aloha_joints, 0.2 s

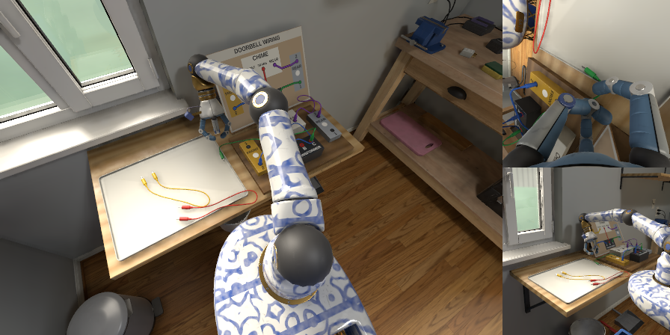R joints -164 -74 -121 50 -42 109 28, 547 48 909, -56 1 -83, 83 -3 -56, 27, tips 0 27 103, 16 9 132, -16 9 132. Torso joints 527. Base. Camera 6 126 1538, 51 -19 -84, -35 -94 0
[-2.855, -1.287, -2.116, 0.867, -0.732, 1.904, 0.496, 0.19, 0.000, 0.027, 0.103, 0.016, 0.009, 0.132, -0.016, 0.009, 0.132, 0.527, 0.000, 0.000, 0.000]

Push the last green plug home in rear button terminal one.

[-2.829, -1.285, -2.112, 0.921, -0.724, 1.868, 0.522, 0.20, 0.000, 0.028, 0.102, 0.017, 0.009, 0.132, -0.016, 0.010, 0.132, 0.527, 0.000, 0.000, 0.000]
